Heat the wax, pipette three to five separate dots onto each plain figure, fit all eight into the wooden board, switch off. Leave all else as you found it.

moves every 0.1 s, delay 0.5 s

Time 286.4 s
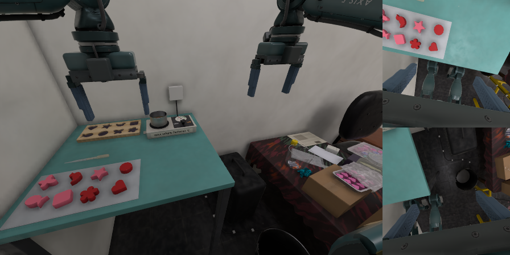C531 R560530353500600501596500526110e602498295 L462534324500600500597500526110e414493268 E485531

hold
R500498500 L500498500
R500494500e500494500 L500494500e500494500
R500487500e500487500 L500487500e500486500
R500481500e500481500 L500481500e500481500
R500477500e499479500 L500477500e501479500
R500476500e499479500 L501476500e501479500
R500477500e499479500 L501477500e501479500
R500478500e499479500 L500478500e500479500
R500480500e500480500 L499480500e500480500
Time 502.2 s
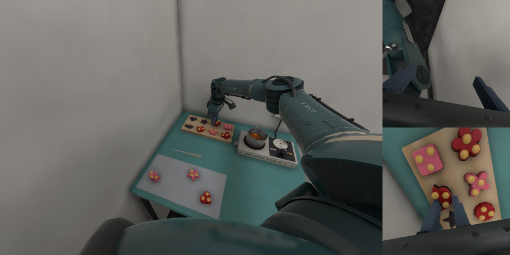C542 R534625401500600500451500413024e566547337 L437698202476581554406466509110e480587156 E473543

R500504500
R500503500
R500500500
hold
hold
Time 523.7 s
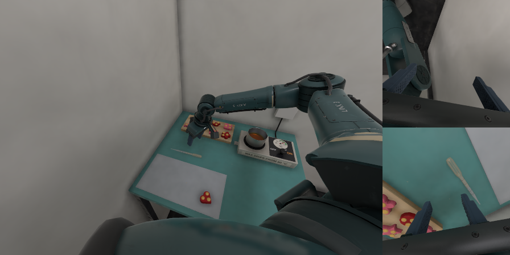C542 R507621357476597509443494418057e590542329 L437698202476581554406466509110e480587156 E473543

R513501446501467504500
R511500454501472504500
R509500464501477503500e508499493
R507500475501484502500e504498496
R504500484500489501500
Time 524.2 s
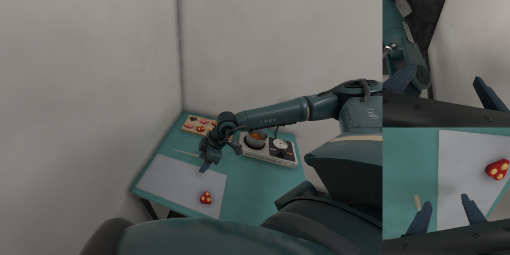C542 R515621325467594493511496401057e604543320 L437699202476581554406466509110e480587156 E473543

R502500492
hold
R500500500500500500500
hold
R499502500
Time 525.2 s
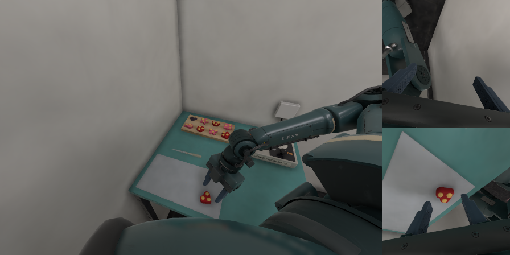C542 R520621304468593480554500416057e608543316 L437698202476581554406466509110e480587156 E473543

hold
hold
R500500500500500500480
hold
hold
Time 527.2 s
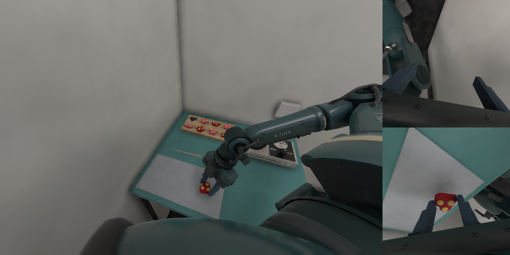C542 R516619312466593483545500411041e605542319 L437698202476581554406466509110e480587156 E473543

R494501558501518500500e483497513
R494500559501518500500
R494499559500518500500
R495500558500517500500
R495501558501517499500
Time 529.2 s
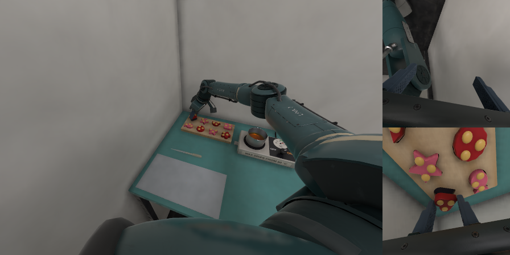C542 R505622413468592521444500417041e557551337 L437698202476581554406466509110e480587156 E473543

R500504500
R500505499
R501505499
R501504500
R500504500
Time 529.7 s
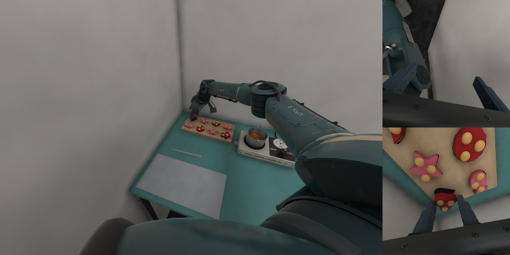C542 R505622413469593521444500417041e557551337 L437698202476581554406466509110e480587156 E473543

R499504500
R500504500
R500503500
R500503500
R500502500
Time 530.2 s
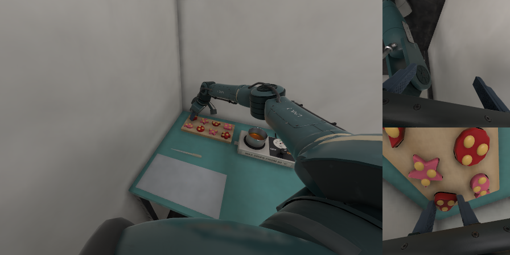C542 R505625412469593521444500417041e556552337 L437698202476581554406466509110e480587156 E473543

hold
hold
R500501500500500500510
R500501500500500500508
hold
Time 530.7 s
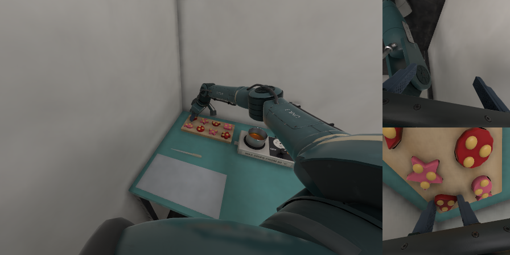C542 R505626412469593521444500417041e556553337 L437698202476581554406466509110e480587156 E473543

hold
hold
hold
R503489498
R506477496
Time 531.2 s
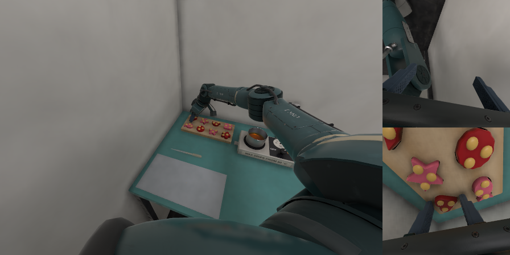C542 R505627412469593521444500417049e556554337 L437698202476581554406466509110e480587156 E473543

R507463496
R506455495499500500496e520470501
R513454490498500498500e525469498
R524461483497500496500
R538478474495500493500
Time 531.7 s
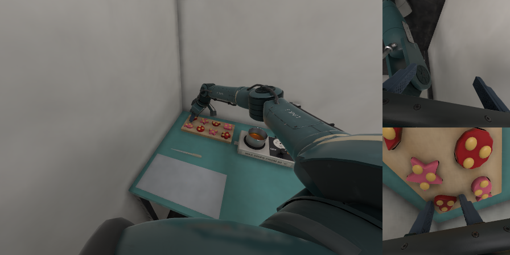C542 R506624412469593521444500417049e560550337 L437698202476581554406466509110e480587156 E473543

R548491467493500491500
R552499464492500490500
R552499464492500490500
R551500463493500490500
R552500463493500491500
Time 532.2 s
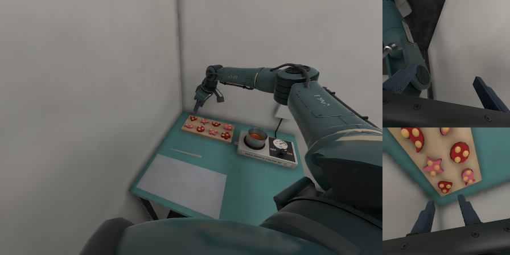C542 R515602406473594519444500417045e576537335 L437699202476581554406466509110e480587157 E473543

R552500464494500493500
R552500464495500494500
R550500465496500495500
R550501465497500497500
R550502465
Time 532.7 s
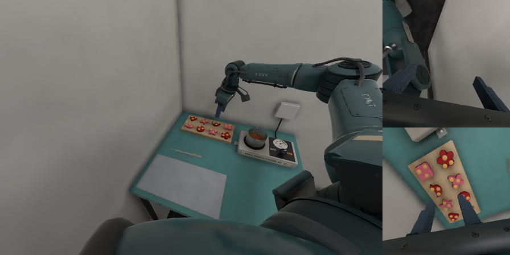C542 R543601386491599507444501417045e598534325 L437699202476581554406466509110e480587156 E473543

R550502465499500499500
R548502466e524513452
R548503466e522516449
R545507468e516515453
R540512471e511511459
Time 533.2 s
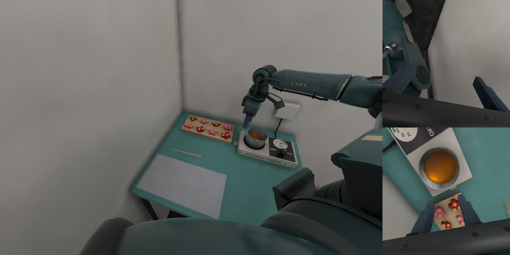C542 R571601367499600501444500417045e618537304 L437699202476581554406466509110e480587156 E473543

R525518482
R511520493
R503514499
hold
R500500500
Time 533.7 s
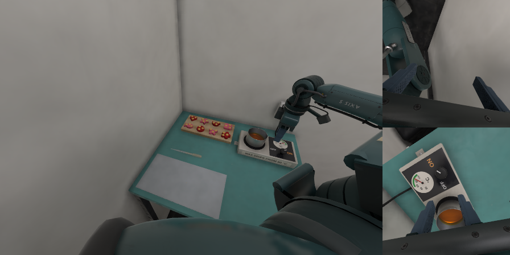C542 R596604350500600501443500418045e628544279 L437699202476581554406466509110e480587156 E473543

hold
R500501500
R501509500
R502518500
R502520499
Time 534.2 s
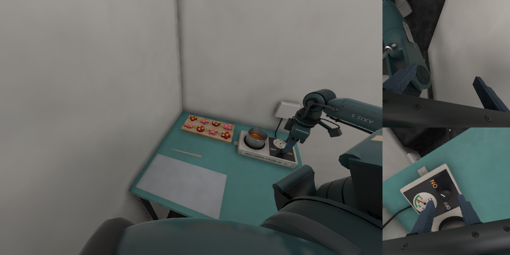C542 R601610346500600500443500417045e629544277 L437698202476581554406466509110e480587156 E473543

R501517499
R500509500
hold
hold
R500500500500500500496
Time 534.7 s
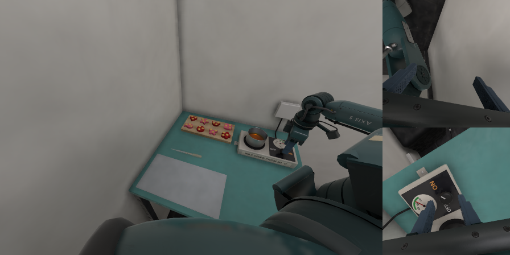C542 R602615346500600500443500418045e628544278 L437698202476581554406466509110e480587156 E473543

hold
R500500500500500500496
R500500500500500500496
hold
R500500500500500500496
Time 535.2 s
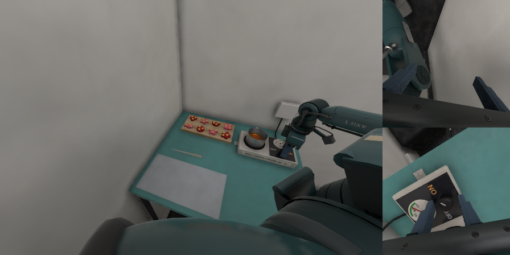C542 R602619346500600500443500418045e628543279 L437698202476581554406466509110e480587156 E473543

hold
R500500500500500500496
hold
R500500500500500500496
hold
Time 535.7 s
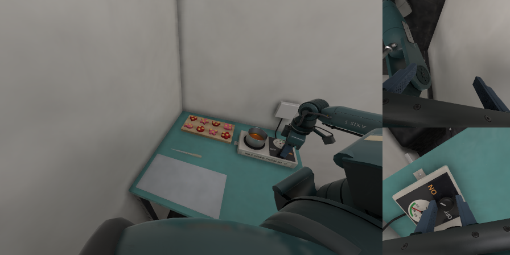C542 R602619346500600500443500418034e628543279 L437698202476581554406466509110e480587156 E473543

R500500500500500500496
hold
hold
hold
hold
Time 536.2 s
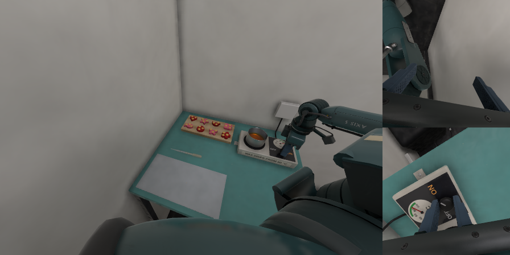C542 R602619346500600500443500418028e628543279 L437698202476581554406466509110e480587156 E473543

R500500500500496500500
R500500500500490500500
R500500500500484500500e500503499
R500500500500478501500
R500500500500471501500
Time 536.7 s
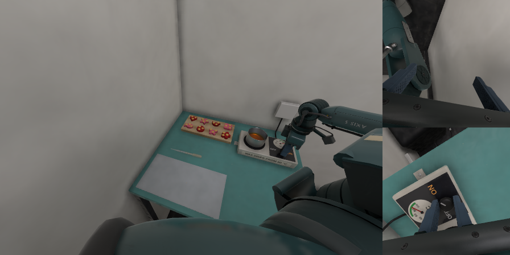C542 R602619346500600500443500418028e628543279 L437698202476581554406466509110e480587156 E473543

R499500499500465500500
R499500499500458500500e500501499
R499500499500454501500
R499500498499451501500
R499500498499450500500e500500500
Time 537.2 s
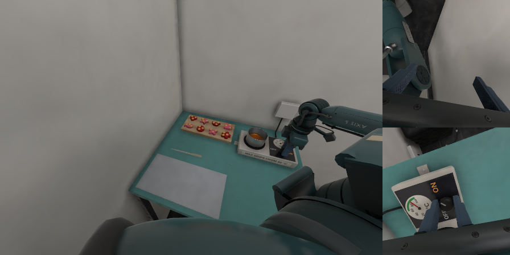C542 R602619346500600500469500405028e628543279 L437698202476581554406466509110e480586156 E473543

R499500498499451500500
R500500497499452501500
R500500497499456501500
R500500496499461500500e500499500
R501500496499469500500e500502499
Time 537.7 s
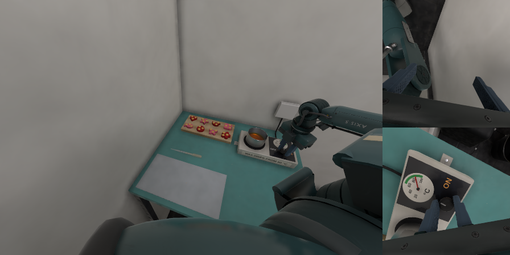C542 R602619347500600501549501413028e628543279 L437698202476581554406466509110e480587156 E473543

R501500496499475500500e500502499
R501500496499483500500
R501500496499489500500
R502500496499494499500
hold
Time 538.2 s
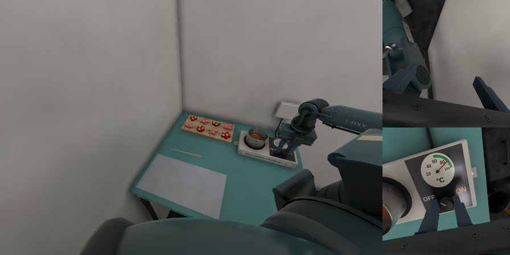C542 R602619347500600501597501476028e628543279 L437698202476581554406466509110e480587156 E473543

hold
R500500500500500500500
hold
hold
hold
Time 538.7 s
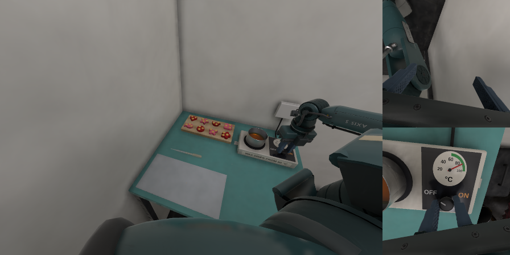C542 R601619347499600501600501500028e628543279 L437698202476581554406466509110e480587156 E473543

R500500499500500500517
hold
hold
hold
R500499500
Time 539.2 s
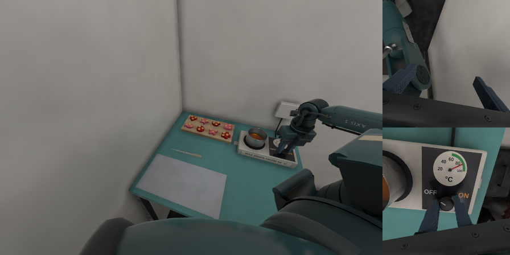C542 R601619347499600502600501500028e628543279 L437698202476581554406466509110e480587156 E473543

R501492499499500500500
R502482498
R501471497499500500500
R500463494
R500462486e503505481
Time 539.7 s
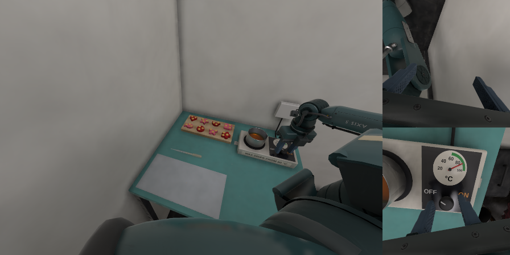C542 R601619347499600501600501500045e628543279 L437698202476581554406466509110e480587156 E473543

R501465477e503507475
R502469471e502507472
R502472468
R501478473
R501484479
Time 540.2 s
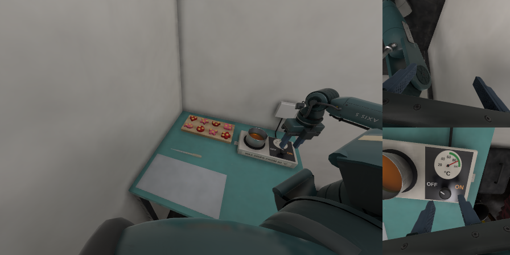C542 R602605344500600500600500500045e630543273 L437698202476581554406466509110e480587156 E473543

R500491488e500496490
R500497496
hold
hold
hold
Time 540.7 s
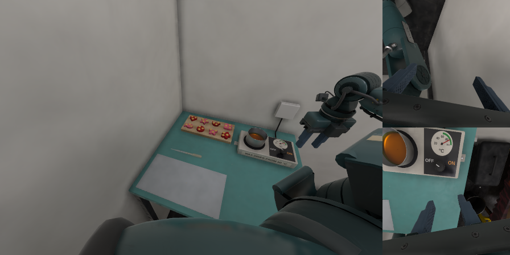C542 R603590330500600501600500500045e630546259 L437699202476581554406466509110e480587157 E473543

hold
hold
hold
hold
hold
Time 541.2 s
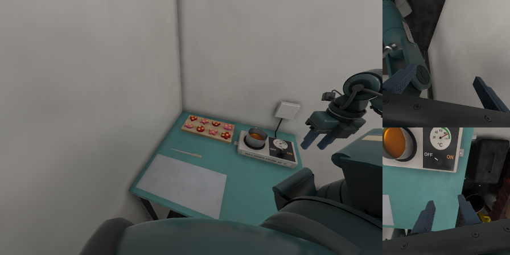C542 R603589328500600500600500500045e630544258 L437698202476581554406466509110e480587156 E473543

hold
hold
hold
hold
hold
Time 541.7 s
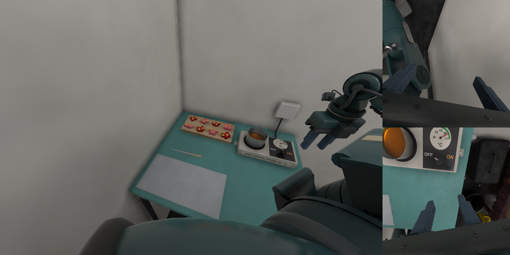C542 R603589328500600500600500500045e630544258 L437698202476581554406466509110e480587156 E473543

hold
hold
hold
hold
hold
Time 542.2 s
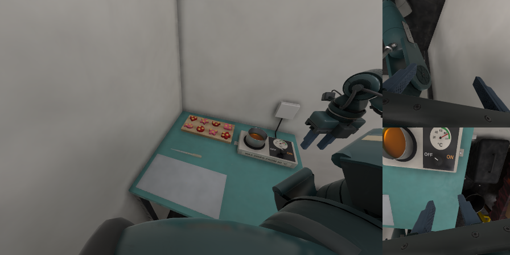C542 R603589328500600500600500500045e630544258 L437698202476581554406466509110e480587156 E473543

hold
hold
hold
hold
hold
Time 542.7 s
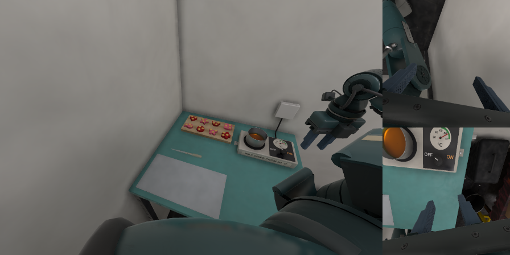C542 R603589328500600500600500500045e630544258 L437698202476581554406466509110e480587156 E473543

done
